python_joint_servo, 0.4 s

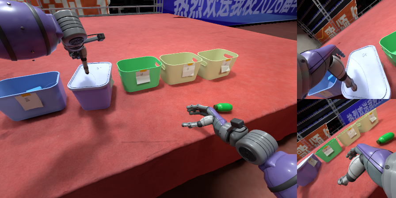R joints 61 44 -47 106 -137 24 -95, 571 -44 98, 16 91 -39, 98 -17 0, 80, tips 15 -1 124, 21 94 125, 4 94 125, -13 95 122. L joints 144 56 -116 88 51 -75 84, 642 429 239, 19 20 -96, -66 -70 -27, 72, tips 15 12 123, 15 -105 124, 6 -43 74, -10 -40 66. Torso joints 384. Camera 184 20 475, 76 19 -63, 24 -97 0
right.servo_j([1.056, 0.767, -0.812, 1.856, -2.390, 0.420, -1.663])
right.gripper.move(0.080)
right.move_thumb(0.015, -0.001, 0.124)
right.move_index(0.021, 0.094, 0.125)
right.move_middle(0.004, 0.094, 0.125)
right.move_ring(-0.013, 0.095, 0.122)
left.servo_j([2.510, 0.980, -2.018, 1.529, 0.883, -1.305, 1.470])
left.gripper.move(0.072)
left.move_thumb(0.015, 0.012, 0.123)
left.move_index(0.015, -0.105, 0.124)
left.move_middle(0.006, -0.043, 0.074)
left.move_ring(-0.010, -0.040, 0.066)
torso.move(0.384)

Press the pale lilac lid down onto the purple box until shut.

finish()
